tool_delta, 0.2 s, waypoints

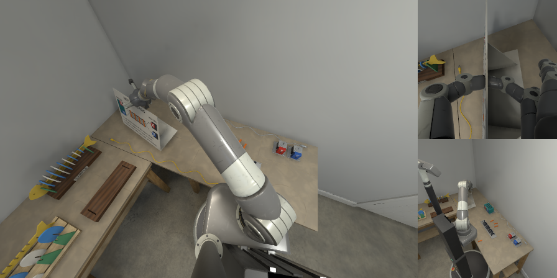R -465 620 641, -69 65 32, 60 26 76, 0, tips 0 -13 157, 30 99 175, 0 7 159, -30 99 175. Base. Camera 1693, 0 85 53, 100 0 0

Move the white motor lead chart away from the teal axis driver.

R497533501509500509500t500511493i500500500m500480486r500500500
